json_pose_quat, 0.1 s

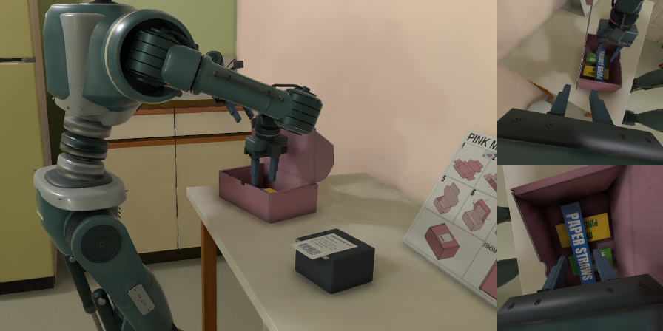R 435 -39 859, 0 11 -99, 100 5 1, 49. L 499 173 988, 11 -70 -70, -99 -5 -10, 36. Base. Camera -373 -1259 1320, 51 82 -28, 85 -53 1
{"right": {"position": [0.435, -0.039, 0.859], "rotation": [0.037, -0.687, -0.724, -0.041], "gripper": 0.049}, "left": {"position": [0.499, 0.173, 0.988], "rotation": [0.229, 0.655, -0.649, 0.311], "gripper": 0.036}, "base": [0.000, 0.000, 0.000]}

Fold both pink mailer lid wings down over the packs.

{"right": {"position": [0.432, -0.044, 0.910], "rotation": [0.037, -0.684, -0.727, -0.040], "gripper": 0.036}}
